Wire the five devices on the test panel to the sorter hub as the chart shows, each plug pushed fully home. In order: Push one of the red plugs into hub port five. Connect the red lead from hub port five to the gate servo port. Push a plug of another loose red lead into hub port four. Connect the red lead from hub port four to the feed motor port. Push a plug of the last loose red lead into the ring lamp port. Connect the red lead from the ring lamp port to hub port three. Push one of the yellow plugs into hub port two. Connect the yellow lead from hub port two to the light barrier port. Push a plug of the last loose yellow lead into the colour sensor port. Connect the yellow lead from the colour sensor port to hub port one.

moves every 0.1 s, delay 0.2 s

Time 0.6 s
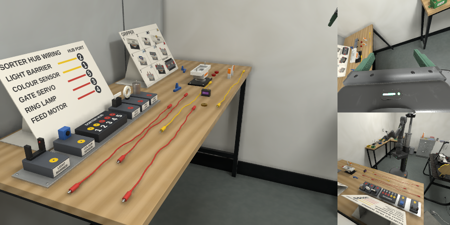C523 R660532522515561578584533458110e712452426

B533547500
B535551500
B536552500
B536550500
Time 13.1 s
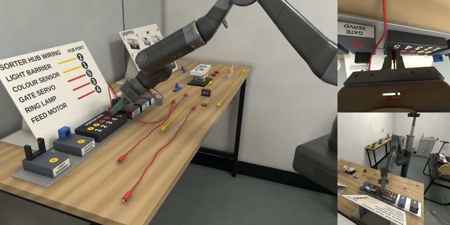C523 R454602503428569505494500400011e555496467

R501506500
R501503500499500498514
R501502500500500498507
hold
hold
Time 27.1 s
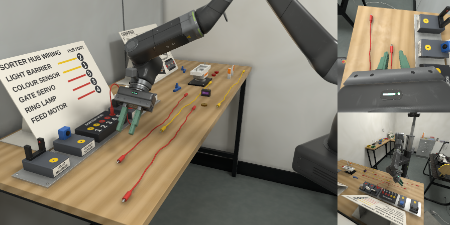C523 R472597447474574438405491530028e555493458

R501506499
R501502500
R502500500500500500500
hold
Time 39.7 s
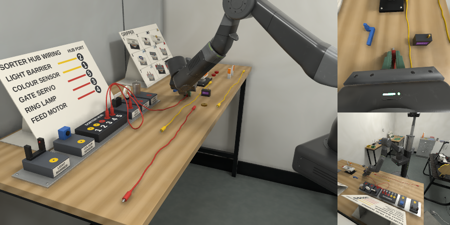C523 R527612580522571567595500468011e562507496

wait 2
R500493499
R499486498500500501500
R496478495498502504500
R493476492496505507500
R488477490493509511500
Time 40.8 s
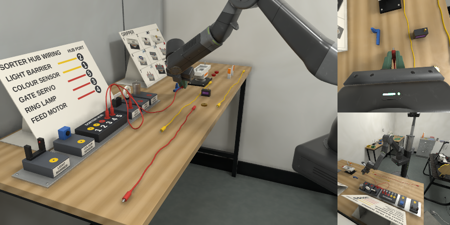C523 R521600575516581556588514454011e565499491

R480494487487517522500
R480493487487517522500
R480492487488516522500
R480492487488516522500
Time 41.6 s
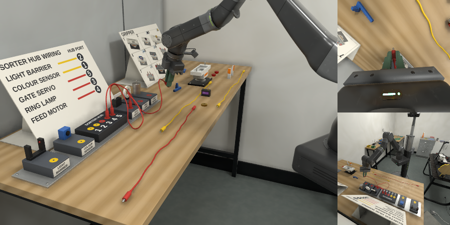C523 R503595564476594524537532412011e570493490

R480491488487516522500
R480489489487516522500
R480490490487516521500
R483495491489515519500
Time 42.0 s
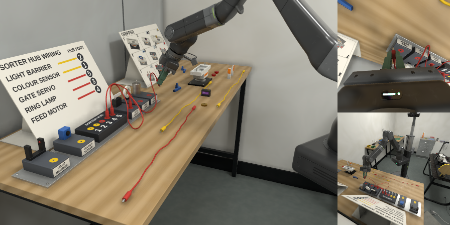C523 R493591560452586517504521402011e572490490

R486502492490513516500
R490508494493509512500
R494512496495505508500
R498512498
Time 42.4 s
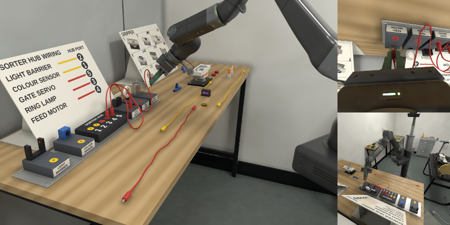C523 R486591556434574516480504402011e574489491

R500510500499501501500
hold
R501501499
hold
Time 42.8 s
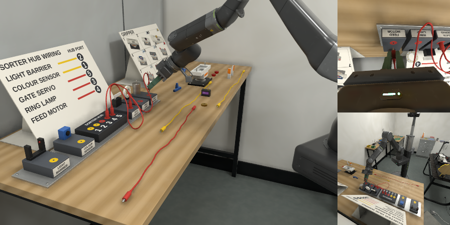C523 R484596556431571517476500403011e572492493

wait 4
R501498499
hold
hold
hold
R501503500499500501500
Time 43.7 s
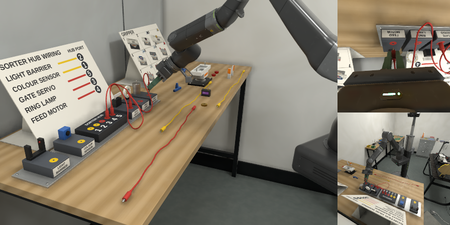C523 R484596555431571517476500403011e572492493

R501507500
R501508500
R501505499499500500500
R501505499
R501507500
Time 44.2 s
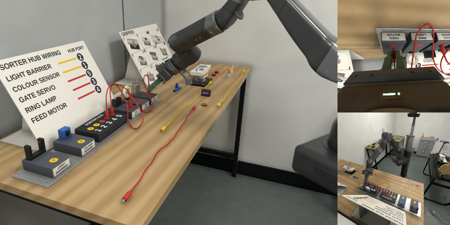C523 R484598556431571516476499403011e571494494

R502508500
R502510500
R501511499
R501512499
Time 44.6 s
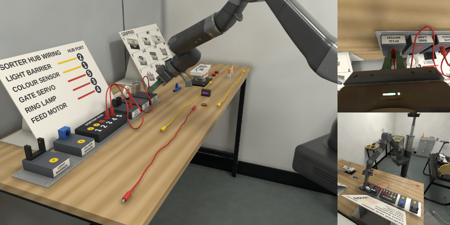C523 R484600555430570515476498403011e571495495

R501509499
hold
hold
R501506500
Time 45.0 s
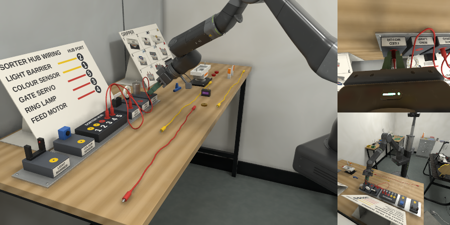C523 R484602555430570516476498403011e570496495

R501503500500500498515
R501503500500500499507
hold
hold
R501501499500500499500
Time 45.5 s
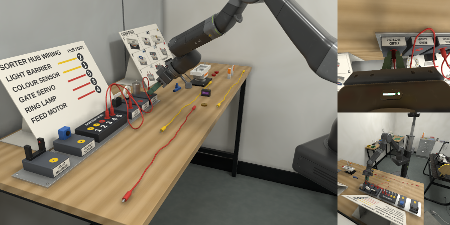C523 R484602555430570516476498403011e571496495

R501499499
hold
R504495499
R508490498
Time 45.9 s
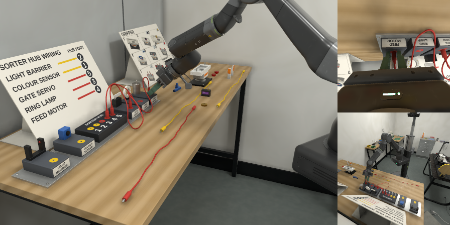C523 R484602556431571515476498403018e570496495

R514481497
R519474496501499499511
R523468495502496495500
R523466494504493491500
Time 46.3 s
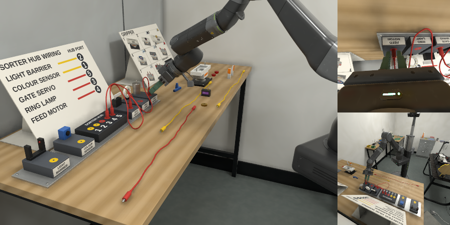C523 R487599555431571515476498403018e573492494

R520468494507489487500
R517473493510486483500
R517481491512485480500
R518487488513484478500
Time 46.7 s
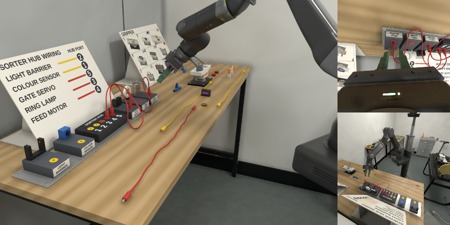C523 R496585552438577513487506401029e580482488

R522494486512483477500
R525498484512482477500
R527500482513482478500
R527500482513482478500
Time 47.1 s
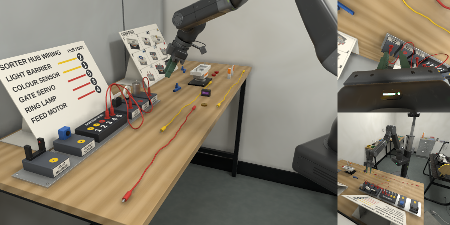C523 R504579548461591516515523404029e581477481

R526502483513483478500
R524506485513483477500
R522510487512483477500
R519515490512483478500
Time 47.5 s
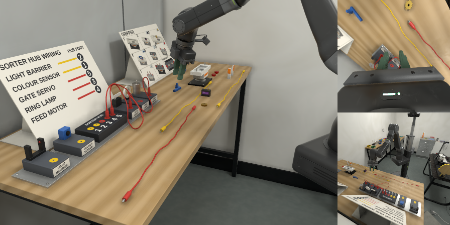C523 R515580540486596526547529417029e581474473

R517519492512483478500
R516522493513483478500
R515524493512483479500
R513525493511484480500
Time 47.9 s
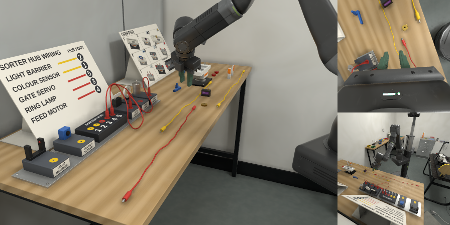C523 R523586536509590542575522438029e575476469

R510524495510487484500
R508523497507490488500
R506519498504494493500
R504514499502497496500
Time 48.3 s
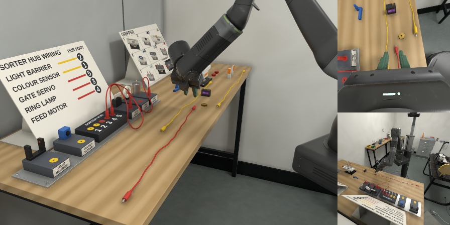C523 R528597533522577560591506459029e567483468

R503508499
hold
hold
hold
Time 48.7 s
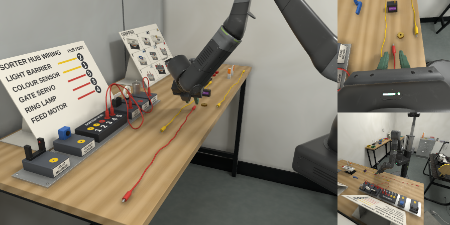C523 R529603533524573564594500465029e562488468

R502501504
R503505508
R505510513
R506513515
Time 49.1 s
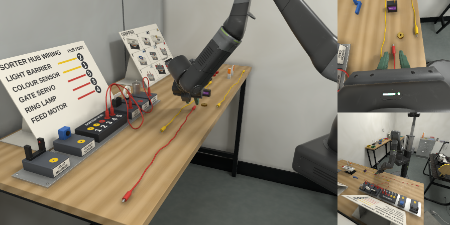C523 R529604534524573564594500465029e562488469

R506513512500499500500
R503511507
R502509503
R501506501
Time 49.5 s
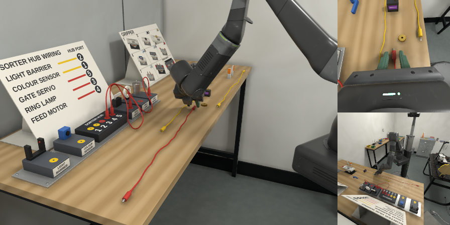C523 R531610539524573564594500466029e561492474

hold
hold
R502499499501500501471
hold
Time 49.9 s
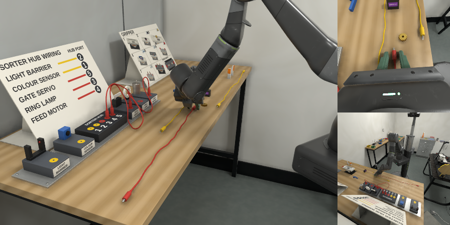C523 R531612540524573564594500466029e560494475

R501499500500500500500
hold
hold
hold
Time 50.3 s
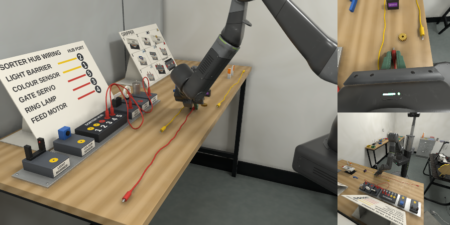C523 R531612540523573564594500466011e560493475

hold
hold
hold
hold
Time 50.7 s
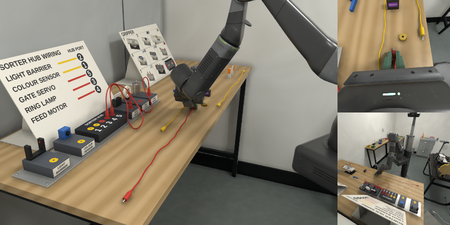C523 R531612540523573564594500466011e560494475

R501492500
R501485499500501501500
R499476499498503504500
R495470499496505507500
R490465498494508511500
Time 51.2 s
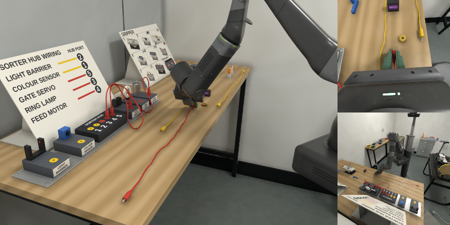C523 R531609540523573564594501465011e561491474

R486465497492512515500
R483468497489515519500
R481471497488516521500
R479472497488516522500
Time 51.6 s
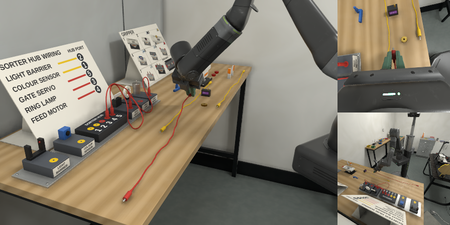C523 R527596539518581555588512454011e569482471

R477474497488516522500
R474478497488516522500
R471483497488517522500
R467489497488517522500
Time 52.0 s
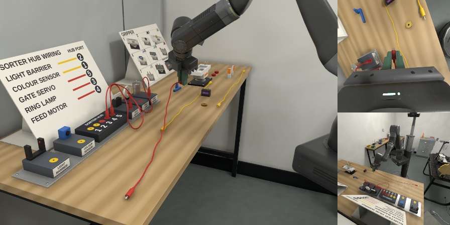C523 R518584538501593538568527432011e576476470

R465495498488516522500
R463498499488516522500
R462497499488516523500
R462498498488516523500
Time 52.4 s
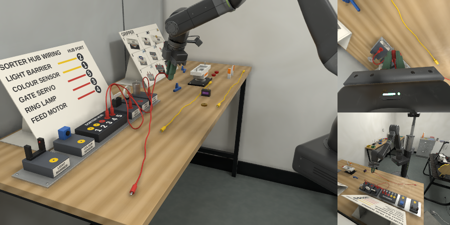C523 R503579537478595524539531413011e577476472

R464499499488516522500
R468504500488516522500
R474510500488516522500
R481519500489515520500
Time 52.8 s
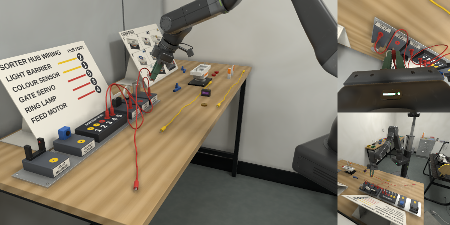C523 R487579537453587516507522403011e574479475

R488525500491512517500
R495528500494509512500
R499525500496506507500
R500519500498503504500
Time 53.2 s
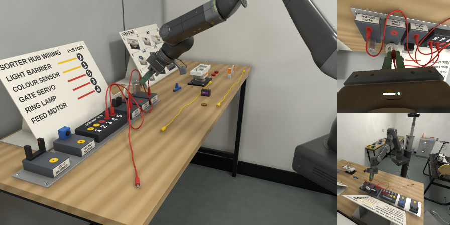C523 R477586537433573516482505402011e571484479

R501513500
R502506499
hold
hold
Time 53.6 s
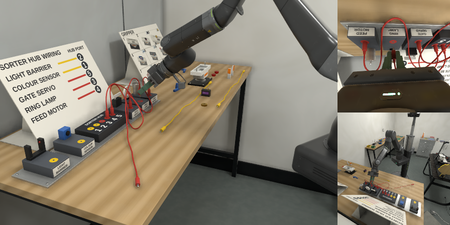C523 R476595537429568518476500403011e568489482

R501499500
hold
R501503500
R501506500
R501507500
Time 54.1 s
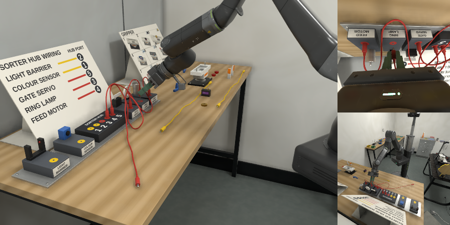C523 R476596537429568517476500403011e568489483

R501505500
R501505500
R501506500
R501508500
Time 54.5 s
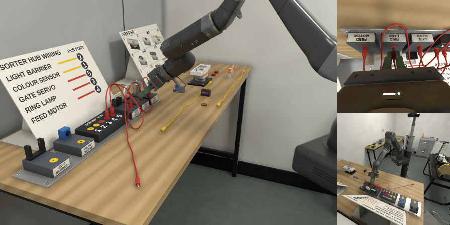C523 R476599537429568518476500403011e567491484

R501510500
R501511500
R501512500499500499500
R501509500
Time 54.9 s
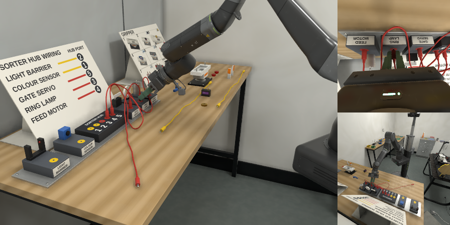C523 R476601537428568518476500403011e566492484

hold
hold
R501505500
R501503500500500498514
R501502500500500499507
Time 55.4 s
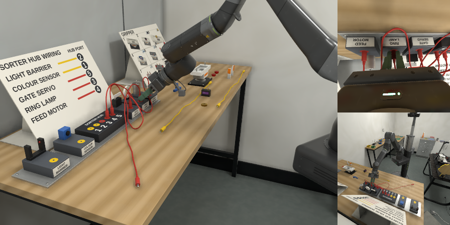C523 R476602537428567517476500403011e566493485

R501502500500500499500
hold
hold
hold
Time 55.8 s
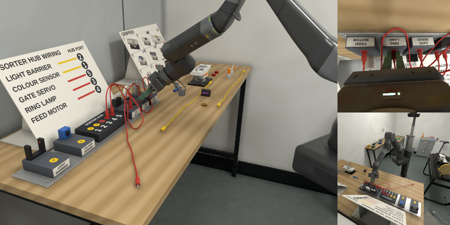C523 R476602537429568517476500403017e566493485

R502498499
R504495498
R507491498
R513483497499500500500
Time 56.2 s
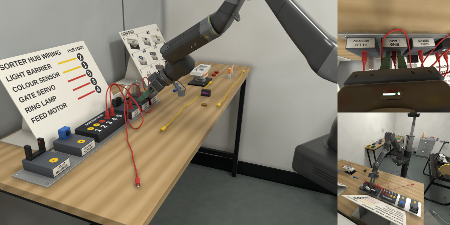C523 R476602537429568517476500403018e566493485

R519475495498500500510
R522466489495501500500
R520461483490501499500
R514463474484502498500
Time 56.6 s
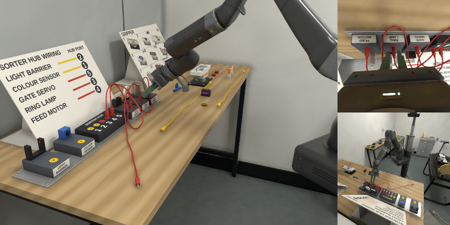C523 R481596536429569516476499403018e571487483

R509469464479503497500
R503479452475504495500
R499487444473505494500
R497495438473505491500
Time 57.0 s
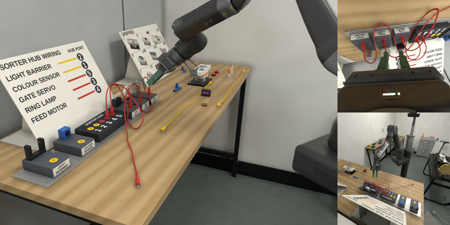C523 R487581525431572503473479406028e580476476

R498499436473505489500
R498500435474505487500
R498500435475506485500
R499500435477506483500
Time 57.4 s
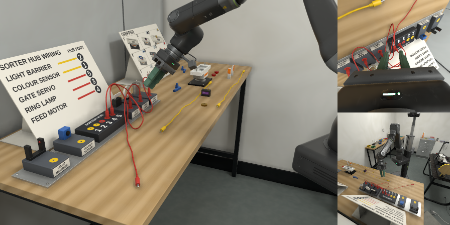C523 R486578500439577479461449423028e580473469

R500501436478506481500
R500501436480506479500
R499503437482506478500
R500507439484507477500
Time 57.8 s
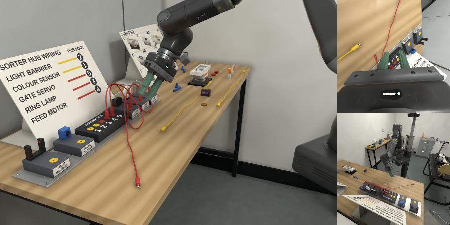C523 R485579473455579458441438448028e576474462

R501513441486507475500
R501519443488506474500
R501524445491506474500
R502528449493506474500
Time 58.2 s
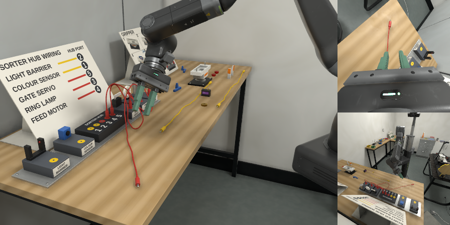C523 R484582447477578442418453469028e568479454

R502529453495505476500
R501529462497504480500
R501526471498503485500
R502520483499502491500
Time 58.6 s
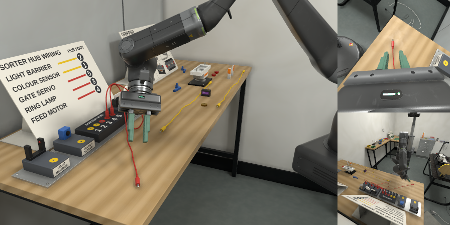C523 R484594425501576435403484480028e555491446

R502514492499501496500
R501507497
hold
R501499500500500500500
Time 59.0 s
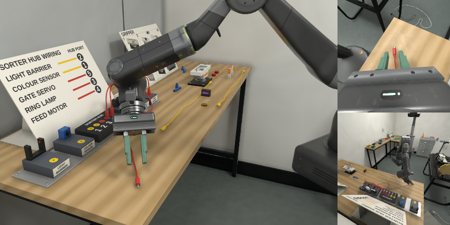C523 R484603417511573433401500483028e548499442

hold
R501500499
R502504494500501500500
R503509490500502500500
R503515488500502500500
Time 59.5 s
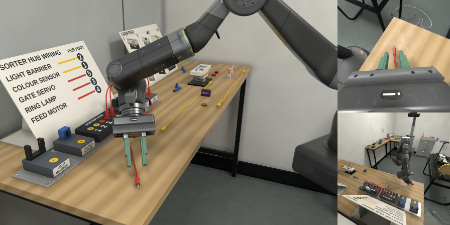C523 R484604416511573433401500483028e548500442

R502517489
R501514494500501500500
R501508498
hold
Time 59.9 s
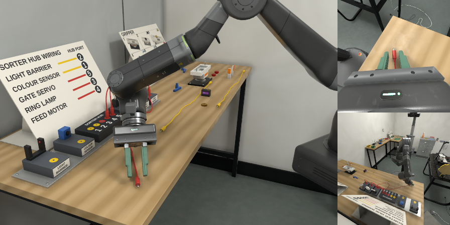C523 R484610412510573432401500486028e546502440

hold
R501499500500500501472
hold
hold
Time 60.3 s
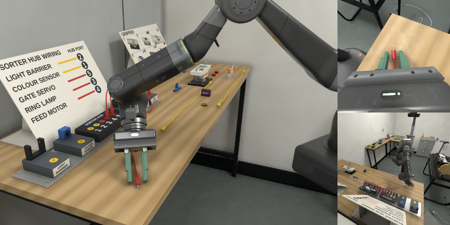C523 R484612411510573432401500486028e546504440

hold
hold
hold
hold
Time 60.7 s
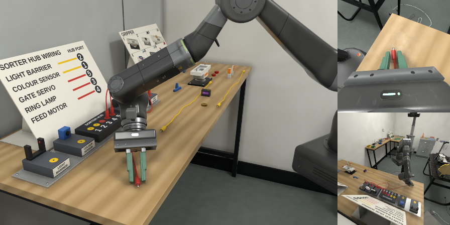C523 R484612411509573432401500486012e546503440

hold
R501494504
R501487509501500500500
R499478516503499501500
R496471521505498503500
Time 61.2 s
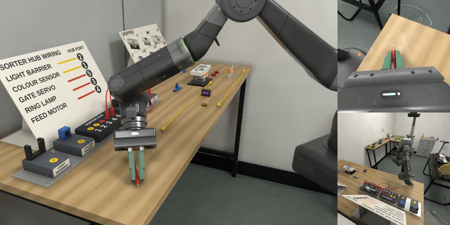C523 R484611412509573432401500486011e546503440

R493465528510496505500
R490462532515494508500
R486462534519493510500
R484464535523492512500
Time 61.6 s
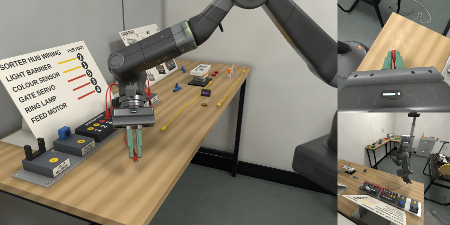C523 R482598423508581441402496482010e551496442

R482469537525491513500
R480474540525491513500
R477481544525491513500
R475488546525490513500
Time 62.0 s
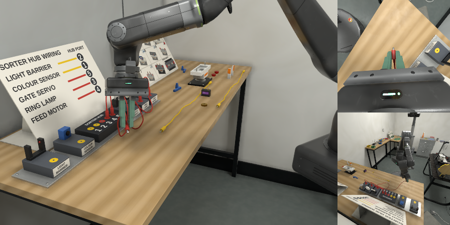C523 R475584438498596471406488468011e558487440

R474493548526490514500
R473497550526491514500
R473498551526491514500
R473499550525491514500
